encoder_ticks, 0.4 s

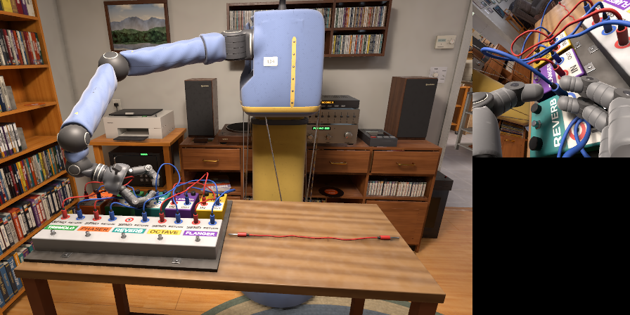R joints 77 59 -108 71 -62 69 131, 676 -443 103, -22 89 -40, 78 -9 -62, 19, tips 0 -22 159, 15 20 160, -15 20 158. Torso joints 815. Base. Camera 1542 -36 537, -94 -13 -33, -13 99 -1
2922,2722,815,2854,1347,2830,3540,19,0,-22,159,15,20,160,-15,20,158,815,0,0,2048

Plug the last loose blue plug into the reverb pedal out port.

2896,2756,855,2891,1423,2800,3553,22,0,-21,158,15,20,160,-15,27,162,815,0,0,2048
